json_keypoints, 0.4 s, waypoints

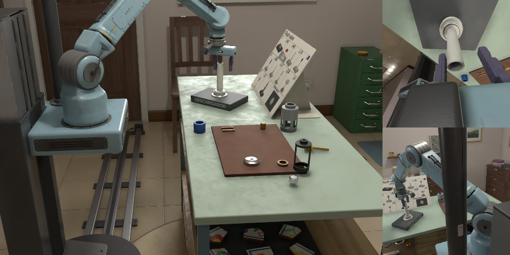R 543 350 153, 0 1 -100, 89 -45 -1, 55. Base. Camera 328 -1369 612, 6 92 -39, 100 -7 -1
{"arm": {"points": [543.6, 349.7, 273.0, 509.9, 367.2, 153.2, 576.6, 333.8, 152.8]}, "base": [0.0, 0.0, 0.000]}

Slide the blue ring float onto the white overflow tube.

{"arm": {"points": [543.0, 339.8, 313.0, 508.0, 358.2, 193.2, 577.2, 322.7, 192.8]}, "base": [-0.1, 0.6, 0.000]}
